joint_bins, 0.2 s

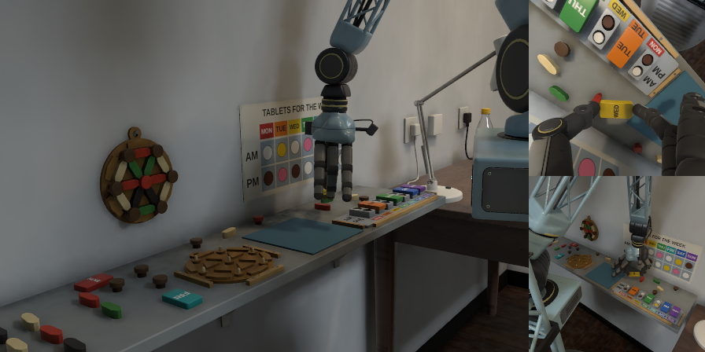R joints 61 32 32 129 -33 25 -110, 489 -260 70, 6 3 -100, -30 95 1, 55, tips 0 -41 176, 30 113 166, 0 37 178, -30 116 164. Torso joints 489. Camera 172 947 340, 37 -91 -19, -93 -36 -4

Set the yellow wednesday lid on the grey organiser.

156 131 144 132 118 132 79 66 128 128 128 128 128 128 128 128 128 128 128 128 128
